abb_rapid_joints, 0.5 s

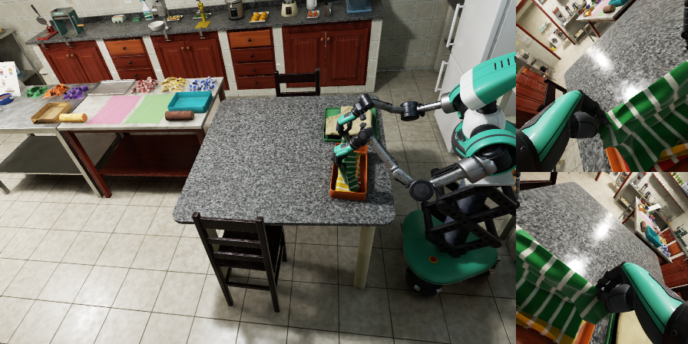R joints 64 19 -36 87 27 -92 31, 636 -117 964, -2 0 -100, 100 3 -2, 0, tips 18 50 120, 24 60 126, 4 52 123, -12 50 122, -27 53 109. L joints 65 20 -38 87 29 -90 32, 639 108 964, 0 0 -100, -100 5 0, 0, tips 13 -63 114, 20 -48 122, 3 -54 124, -13 -51 122, -27 -53 109. Torso joints 224. Base. Camera 607 1392 2109, 26 -69 -68, -96 -23 -13
T_ROB_R: MoveAbsJ [64.0,19.1,-35.6,87.3,27.4,-92.3,30.9], vmax, fine, tool0;
T_ROB_R: g_MoveTo 0.0;
T_ROB_R: Set_thumb [18.4,50.4,119.9];
T_ROB_R: Set_index [23.7,59.7,126.3];
T_ROB_R: Set_middle [4.0,52.1,123.5];
T_ROB_R: Set_ring [-12.5,50.3,122.0];
T_ROB_R: Set_little [-27.3,52.8,109.4];
T_ROB_L: MoveAbsJ [65.5,19.8,-38.5,86.9,28.7,-90.1,32.4], vmax, fine, tool0;
T_ROB_L: g_MoveTo 0.0;
T_ROB_L: Set_thumb [13.0,-63.2,113.7];
T_ROB_L: Set_index [20.4,-47.5,122.1];
T_ROB_L: Set_middle [3.2,-53.8,123.8];
T_ROB_L: Set_ring [-12.7,-50.8,121.8];
T_ROB_L: Set_little [-27.3,-52.8,109.3];
Set_torso [224.0];
Set_base [0.0,0.0,0.0];

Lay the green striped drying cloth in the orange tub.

T_ROB_R: MoveAbsJ [65.1,16.6,-36.6,77.8,26.1,-85.1,28.5], vmax, fine, tool0;
T_ROB_R: Set_thumb [20.1,74.1,105.0];
T_ROB_R: Set_index [19.4,34.9,115.0];
T_ROB_R: Set_middle [4.5,46.0,120.2];
T_ROB_R: Set_little [-27.3,53.1,109.4];
T_ROB_L: MoveAbsJ [66.5,17.0,-39.5,77.1,27.4,-83.1,29.9], vmax, fine, tool0;
T_ROB_L: Set_thumb [19.0,-71.7,107.9];
T_ROB_L: Set_index [19.7,-35.8,116.2];
T_ROB_L: Set_middle [4.7,-47.2,120.2];
T_ROB_L: Set_ring [-12.7,-50.7,121.8];
T_ROB_L: Set_little [-27.4,-52.7,109.3];
Set_base [0.1,0.0,0.0];
